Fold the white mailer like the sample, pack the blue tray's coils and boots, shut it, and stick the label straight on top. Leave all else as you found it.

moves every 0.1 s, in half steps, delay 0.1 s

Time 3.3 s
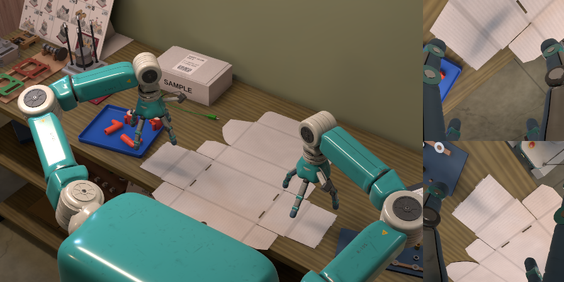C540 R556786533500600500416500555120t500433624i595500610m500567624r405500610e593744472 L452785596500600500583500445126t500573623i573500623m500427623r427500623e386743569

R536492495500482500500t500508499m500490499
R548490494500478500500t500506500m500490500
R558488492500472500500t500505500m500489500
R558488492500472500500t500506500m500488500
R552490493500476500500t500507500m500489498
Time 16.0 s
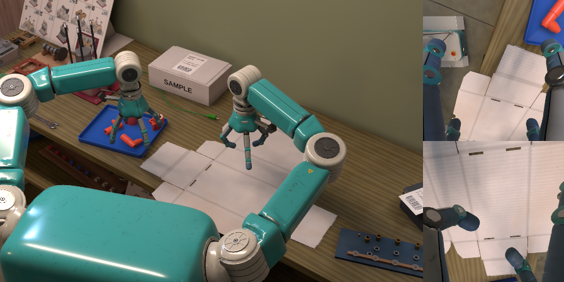C540 R523783573500600500400500498044t500471611i593500611m500529611r407500611e562745514 L449783596500600500456500590126t500573623i573500623m500427623r427500623e379735578

B514486441
B512483455
B510480465
R498496500 B507478475
L498498499 B505476485
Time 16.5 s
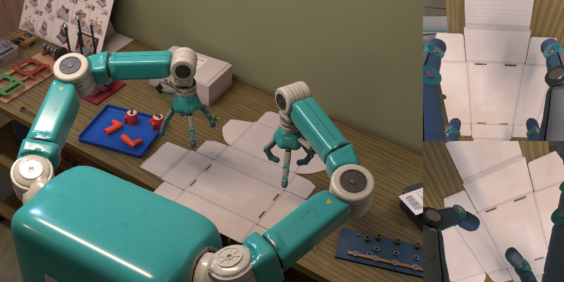C540 R547783558500600500402500522044t500471611i593500611m500529611r407500611e570745491 L481783598500600500479500598126t500573623i573500623m500427623r427500623e409735597

B502474493
R498496499 B500473500
hold
L498496499
hold
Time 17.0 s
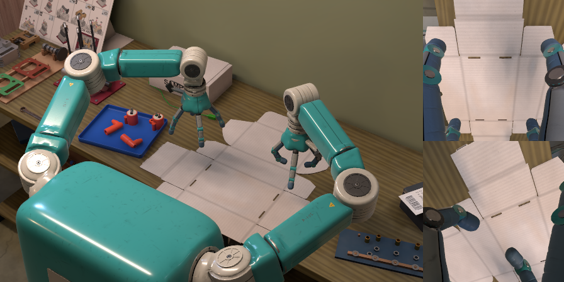C540 R548783558500600500403500523044t500471611i593500611m500529611r407500611e571745491 L482783599500600500480500598126t500573623i573500623m500427623r427500623e410735599

hold
hold
hold
hold
hold
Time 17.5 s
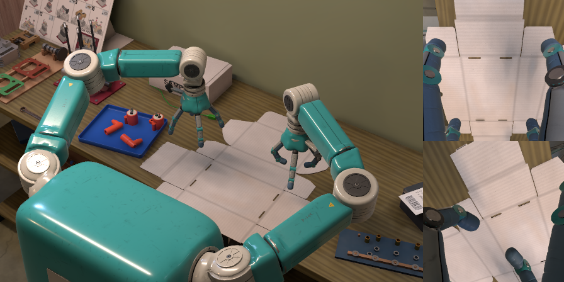C540 R549783557500600500403500524044t500471611i593500611m500529611r407500611e571745490 L483783599500600500481500598126t500573623i573500623m500427623r427500623e411735599

hold
hold
R503508505500502500500 L507510502 B500500500
R510518514500506502500 L515528509
R521536528501514504500 L529552515
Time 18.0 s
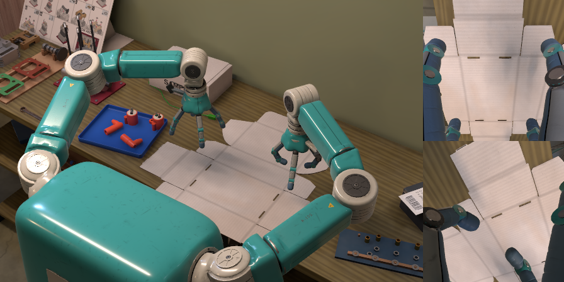C540 R549784558500600500403500525044t500471611i593500611m500529611r407500611e571745490 L484785599500600500481500598126t500573623i573500623m500427623r427500623e411736599

R524552537503518503500 L538568521500498500500
R530562544503520503500 L544580526
R533568549503520505500 L546586528
R533572548503520505500 L541586523e545550489
R529572542503520505500 L531580517501498498500e532542490
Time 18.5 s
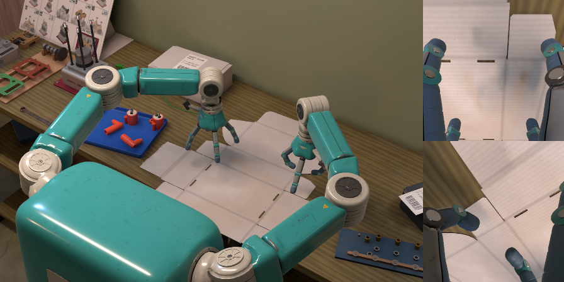C540 R557800570495600502409495541044t500471611i593500611m500529611r407500611e568753496 L495806606499600500480500598126t500573623i573500623m500427623r427500623e422748598

R522570532503516503500 L517570510
R513564519502510501500 L507558504
R506550507 L502544500500500500500
R500532502 L500530498
R500516500 L500520498
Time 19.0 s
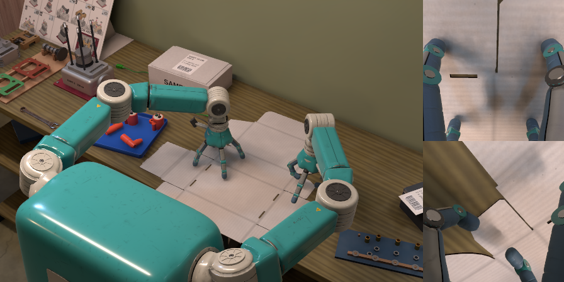C540 R562818576493600504414492550044t500471611i593500611m500529611r407500611e564764501 L499823608500600500479500598126t500573623i573500623m500427623r427500623e428758596

L498520499
L498522499
L498524499i498500501
Lt500498501
hold
Li497500501
hold
Li496500502m500501501
Lt500497501m500502501
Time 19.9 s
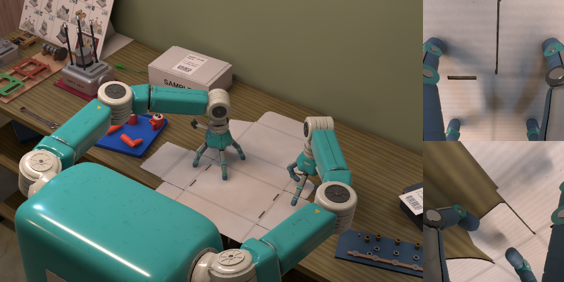C540 R561819576493600504414492550044t500471611i593500611m500529611r407500611e564765502 L499823608499600501479499598126t500574623i574500622m500427623r427500623e428759596

hold
R501498504
Li495500502
hold
Lt500496502
Lr501500501
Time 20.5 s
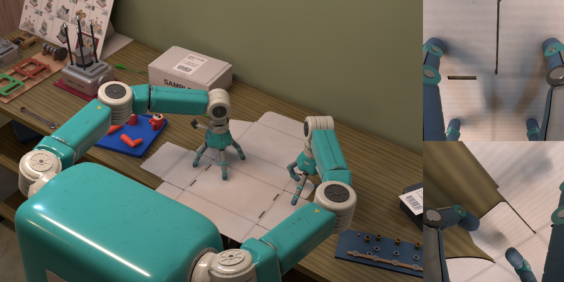C540 R561819576493600504414492550044t500471611i593500611m500529611r407500611e564765502 L499823608499600501479499598126t500574623i574500623m500427623r427500623e428759596

R500504500 L498526499i494500503m500503501
R501512498
R501522496 Lt500496502r501500500
R501530496 L498528499t500495502i493500502
R501530498e502508493
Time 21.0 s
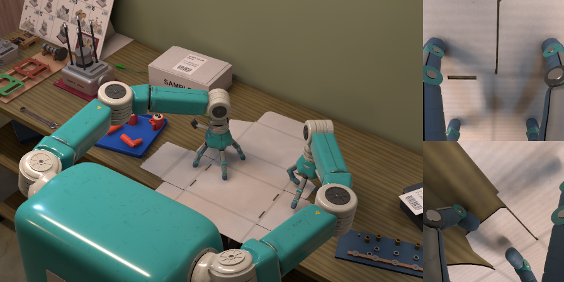C540 R561823575493600504414492550044t500471611i593500611m500529611r407500611e564767501 L499823608499600501479498598126t500574623i574500623m500427623r427500623e429759596

R502522500
R500514500i502500499 Li492500503
R500514500i502500498
R500516500i502500498r498500498
Rt500499502i502500498r497500498 Lm500504502
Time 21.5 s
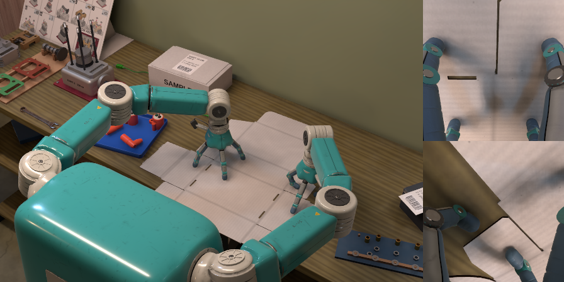C540 R562825575494600505414492550044t500472610i595500609m500529610r407500611e564768501 L499823608499600502479498598126t500574623i574500622m500427623r427500623e429759596

Ri502500498m500500501 Lt500494502i491500504
Rr497500497
Rt500499503r497500497
R499512502i500500501m500500502r498500498 Lr502500501
R499510502t500499504r499500500 Li490500503
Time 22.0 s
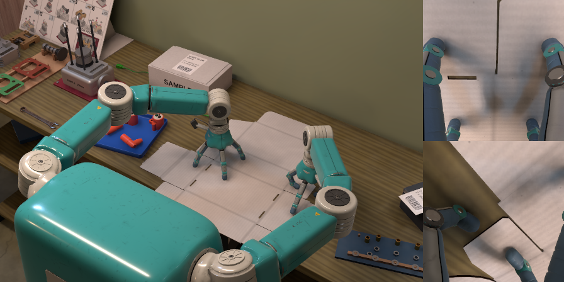C540 R562825575494600505414492550044t500472610i598500607m500529610r403500608e564768501 L499823608499600501479499598126t500574623i574500623m500427623r427500623e429759596

R495508503
R491506506t500499503 Lt500493502
R486506510
R483506513 Li489500504m500505502
R484506512
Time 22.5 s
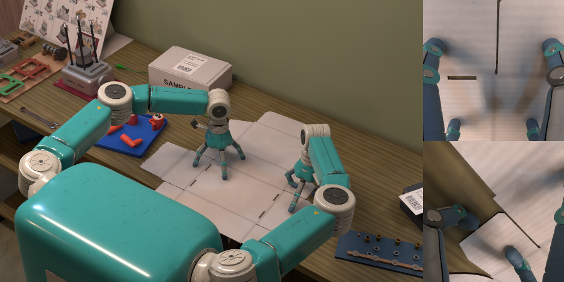C540 R559825577494600504414493550044t500471612i595500610m500528612r405500610e563767502 L499823608499600501479499598126t500574622i574500622m500427623r427500623e429759596

R490506509
R491508506500500502500m500500499
Lt500492503i488500504
R493508506t500502501
Rt500503501
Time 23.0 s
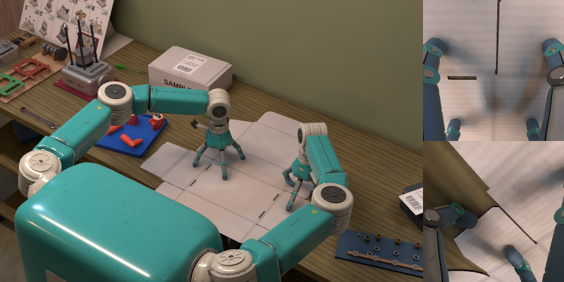C540 R559825577494600504414493551046t500469612i595500610m500528611r405500610e563767503 L499823608499600501479499598126t500573623i574500622m500427623r427500623e429759596

Rt500504500
R493506506501498506500 Li487500505
R493504506504498509500t500505500 Lm500506502
R493500506510500514500 Lt500491503
R491496506514500521500t500506499
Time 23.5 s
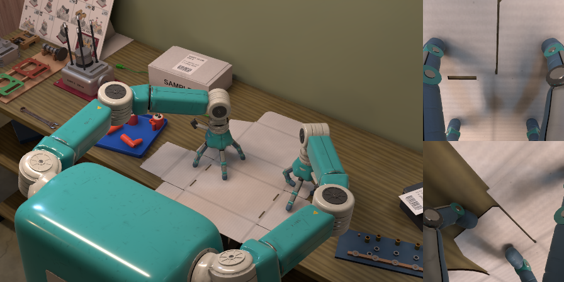C540 R559824577490599507415487551047t500468613i595500610m500529611r405500610e564768501 L499823608499600501479499598126t500573623i574500623m500427623r427500623e429759596

R491492506515498525500 Lr503500501
R491488506514498523500t500507498 Li486500504
R491484506514498521500t500508497
R491478506513498519500t500510496
R488472509512498516500 Lt500491504
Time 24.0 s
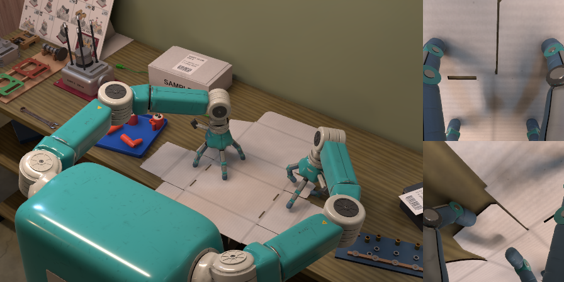C540 R559821577472594519419466548048t500467614i595500610m500529611r405500610e568771495 L499823608499600501479498598126t500573623i574500623m500427623r427500623e428759596

R484470512509498512500t500511495 Li486500505
R483470513504498507500t500512495
R484474510500498500500t500512495 Li486500505r503500502
R495490503494498491500t500511496 Lt500491503i485500505m500506503
R509514494487498483500
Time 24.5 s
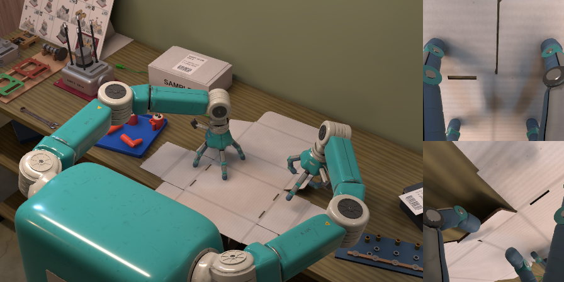C540 R558814578471594520419465547039t500476609i595500610m500529611r405500610e569768495 L499823608499600502479498598126t500573624i573500623m500427623r427500623e429759596

R518530489484500477500t500503499
R515542492484500477500t500498501 Lt500491502m500507502r503500501
R506542499487500483500t500493503
R499532502491500490500t500493503
R492518508497500497500e491500513
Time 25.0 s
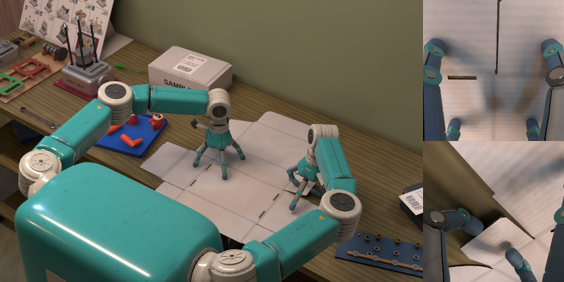C540 R560824576488599508415485550042t500474610i595500610m500529611r405500610e566769499 L499823608499600501479499598126t500573623i573500623m500427623r427500623e429759596

R483506515500500502500 Lr503500501
R476494518503500505500
R472482519506500507500
R472468521506500509500 Lt500491503i484500504
R470456522504500507500
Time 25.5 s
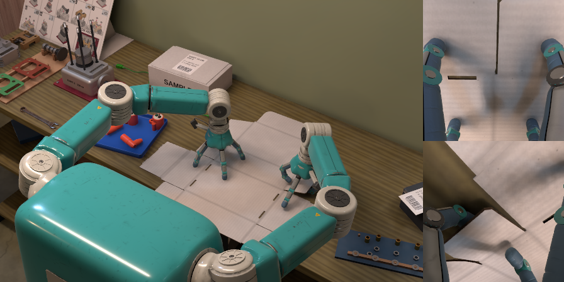C540 R554821580483598512416480550044t500471611i595500610m500528611r405500610e564768502 L499823608499600501479498598126t500573623i573500623m500427623r427500623e429759596

R465452525
R458458531500500502500
R451476535 Li484500505
R448492538 Lm500507503
R450508537
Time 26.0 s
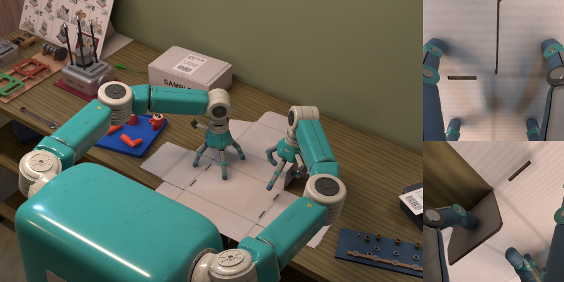C540 R544813587481597512416477549045t500470612i595500610m500528611r405500610e558764507 L499823608499600501479498598126t500573623i573500623m500427623r427500623e428759596

R453522534 Lt500491504
R461534526 Lr504500501
R474538519500500498500
R485534514 Lt500491503
R490524509500500498500t500501500 Li484500505r503500501
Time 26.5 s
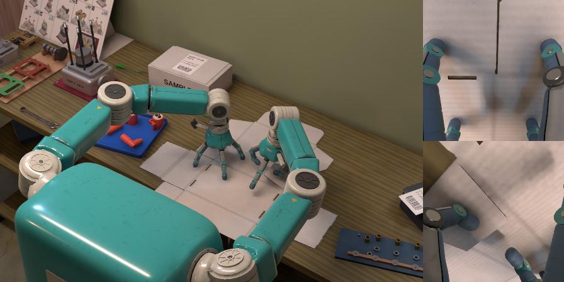C540 R533820594482598512416478549044t500471611i595500610m500528611r405500610e547768516 L499823608499600502479498598126t500572624i573500623m500427623r428500623e428759596

R499506502
R506484499e506486499
R518460491e519472493 Lt500491502
R531438482498500499500 Li483500505
R542430471497498497500t500499500
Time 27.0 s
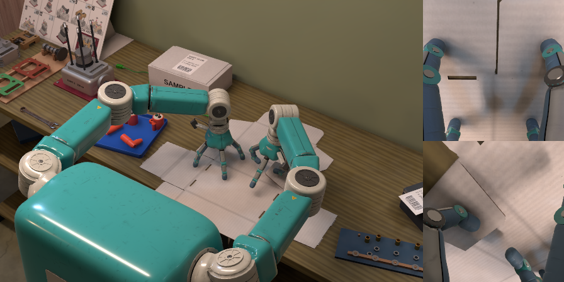C540 R536814592483598511416480550043t500472611i595500610m500528611r405500610e550763514 L499823608499600501479498598126t500573623i573500623m500427623r427500623e429759596

R548430461497494495500 Li483500506
R549442449493486489500 Lt500491503
R542462438492478485500 Lr503500502
R534478432492472484500
R533486428490468484500
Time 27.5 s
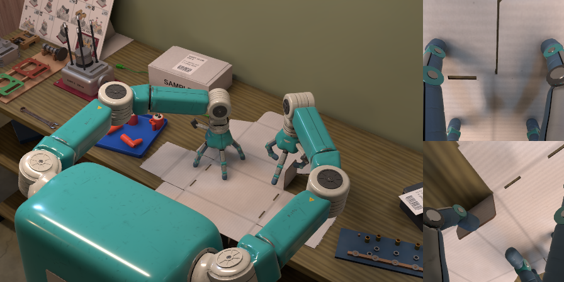C540 R547801579491599506409490539044t500471611i595500610m500528611r405500610e560757506 L499823608499600501479499598126t500573623i573500624m500427623r427500623e429759596

R529490427493466487500e543486450
R525498426496464491500e546488437 Lt500492503i484500504
R519502435497468495500
R511502454498476499500
R506502474498486500500
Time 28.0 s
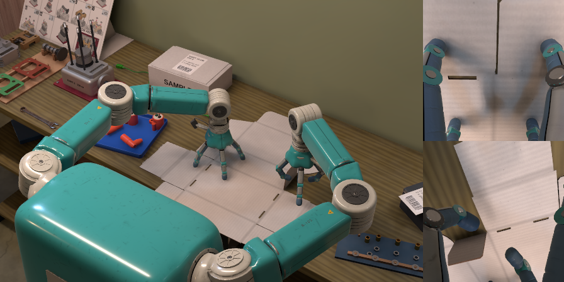C540 R553800559500600501400500508044t500471611i595500610m500528611r405500610e573753489 L499823608499600501479498598126t500572623i573500623m500427623r427500623e429759596

R504502491
Lm500507502
hold
hold
hold
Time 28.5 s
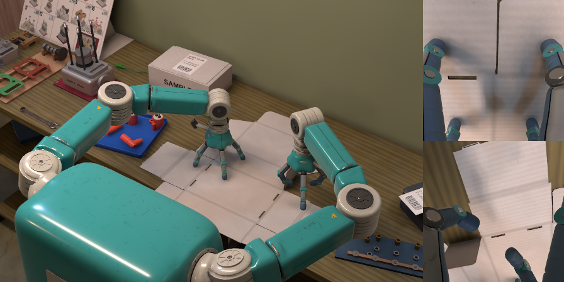C540 R554800557500600500400500506044t500471611i595500610m500528611r405500610e574754488 L499823608499600502479498598126t500572623i573500623m500427623r427500623e429759596

Lr504500501
hold
hold
R491502498500494500500 Lt500493503
R481504490501486498500 Lm500507503
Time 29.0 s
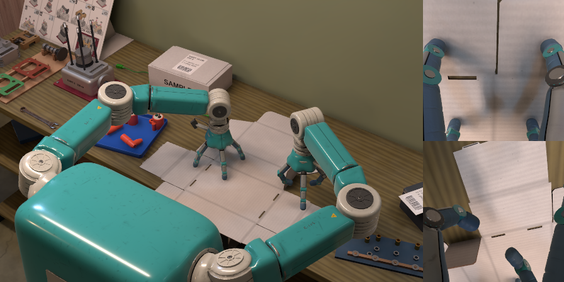C540 R553800557500600500400500504044t500471611i595500610m500528611r405500610e574754488 L499823608499600502479498598126t500572623i573500623m500427623r427500623e429759596

R467506484502476493500
R452510475504466491500
R438512468506456490500 Lt500493502
R431514464505450488500
R428514460505448488500 Lr503500501
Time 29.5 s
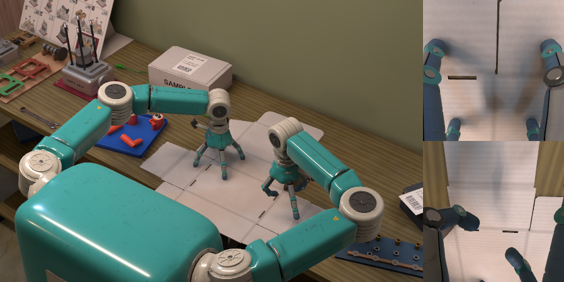C540 R541803550507600506403508475044t500471611i595500610m500528611r405500610e575754486 L499823608499600502479498598126t500572624i573500623m500427623r427500623e429759596

R426514461505446488500 Lt500494502
R428514460505446486500
R427514463505448486500e490496519
R427520465505452488500
R431524470506458490500
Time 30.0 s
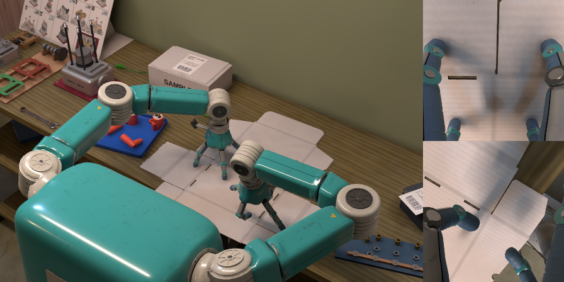C540 R520808539515597518432523431044t500471611i595500610m500528611r405500610e573755490 L499823608499600501479498598126t500572623i573500623m500427623r427500623e429759596

R439530478504466493500
R449532486501478496500
R464530495500488498500
R478522501 Lt500495502r503500502
R490512502
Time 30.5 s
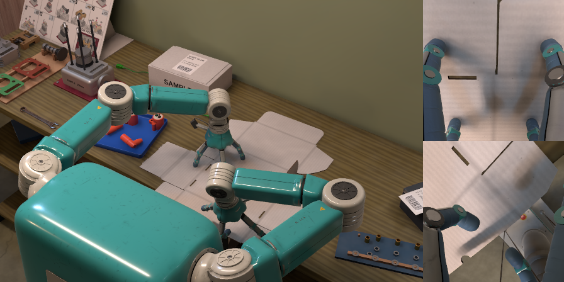C540 R507815535515596523447528420044t500471611i595500610m500528611r405500610e567759498 L499823608499600501479498598126t500572623i573500623m500427623r427500623e429759596

hold
R502500501500500500500
hold
R501502504
R500508506502500500500
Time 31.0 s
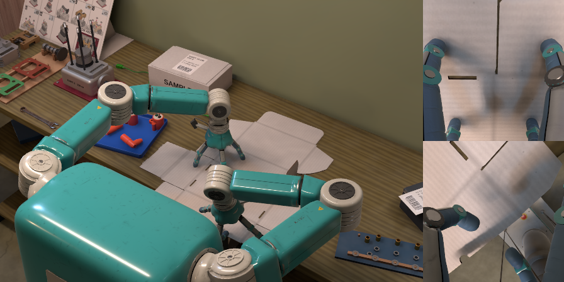C540 R507816535515596523447528420044t500471611i595500610m500528611r405500610e567760498 L499823608499600501479498598126t500572623i573500623m500427623r427500623e429759596

R498516509505500497500 Lr504500501
R497528511509500494500 Lt500496501
R496536516511502493500
R501532518509502494500 Li485500505
R505522519505500497500
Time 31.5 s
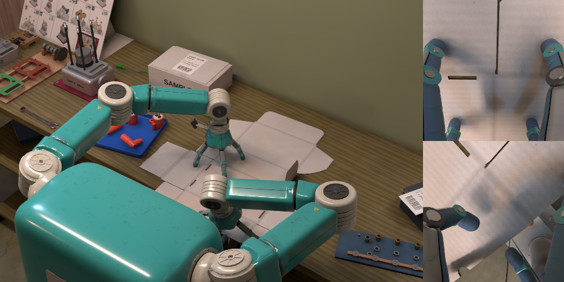C540 R506823538520593530448536423044t500471611i595500610m500528611r405500610e564765501 L499823608499600501479499598126t500573623i573500623m500427623r427500623e429759596

R509508520
R512498522
R517488525497502503500
R517478527491502506500m500495499 Li485500504m500506502
R519468528486500510500m500495499
